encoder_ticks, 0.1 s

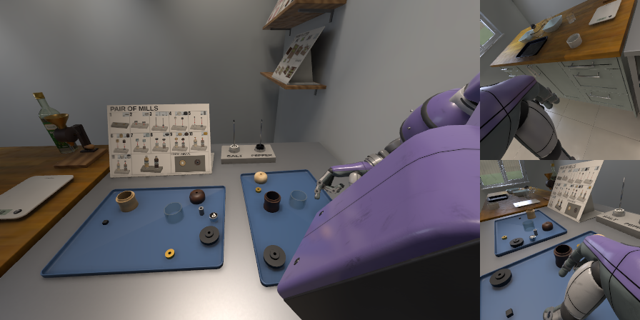R joints 47 127 -96 94 26 70 89, 167 -506 998, 5 64 -77, 100 -3 4, 33, tips 15 13 124, 15 80 126, 6 43 74, -10 40 66. L joints 13 66 65 113 81 -108 1, 328 498 1136, 0 0 -100, -100 0 0, 96, tips 15 12 123, 21 -106 124, 4 -106 125, -13 -107 122. Torso joints 436. Base. Head -52 31. Camera 141 -71 1343, 53 -67 -51, -78 -62 0
2585,3498,953,3121,2345,2841,3058,33,15,13,124,15,80,126,6,43,74,-10,40,66,2192,2802,2792,3330,2967,823,2059,96,15,12,123,21,-106,124,4,-106,125,-13,-107,122,436,0,0,2048,1462,2399

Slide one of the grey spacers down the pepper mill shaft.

2589,3515,910,3172,2295,2862,2979,34,15,14,124,15,80,126,6,43,74,-10,40,66,2192,2802,2792,3330,2967,823,2059,96,15,12,123,21,-106,124,4,-106,125,-13,-107,122,436,0,0,2048,1463,2399
